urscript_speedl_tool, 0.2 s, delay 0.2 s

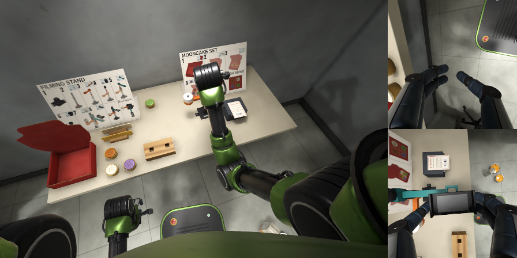R 95 553 476, 35 93 11, 33 -1 -95, 77, tips 0 -47 145, 12 47 146, -12 47 146. L -254 844 72, -8 92 38, 19 38 -90, 15, tips 0 17 145, 12 -16 147, -12 -15 146. Camera 1672, 0 86 51, 100 0 0

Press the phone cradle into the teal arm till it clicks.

speedl(in_tool([0.000, 0.000, 0.000, 0.00, 0.00, 0.00]), a=5) # right
rq_move(128) # right
set_thumb([0.000, 0.000, 0.000]) # right
set_index([0.000, 0.000, 0.000]) # right
set_middle([0.000, 0.000, 0.000]) # right
speedl(in_tool([0.000, 0.000, 0.000, 0.00, 0.00, 0.00]), a=5) # left
rq_move(224) # left
set_thumb([0.000, 0.000, 0.000]) # left
set_index([0.000, 0.000, 0.000]) # left
set_middle([0.000, 0.000, 0.000]) # left
